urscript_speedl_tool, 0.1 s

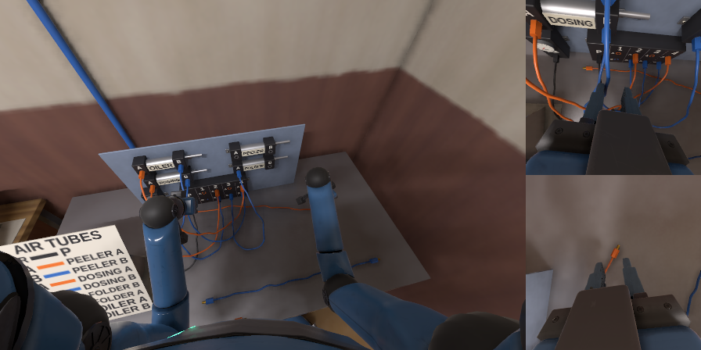R 259 710 448, 38 89 24, 55 -1 -84, 32. L -250 604 356, -5 82 57, 100 0 9, 31. Base. Camera 1601, 0 78 62, 100 0 0

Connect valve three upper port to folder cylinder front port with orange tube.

speedl(in_tool([-0.002, -0.014, 0.048, -0.32, 0.03, 0.59]), a=5) # right
rq_move(167) # right
speedl(in_tool([0.000, 0.000, 0.000, 0.00, 0.00, 0.00]), a=5) # left
rq_move(170) # left
set_base([0.000, 0.000, 0.00])
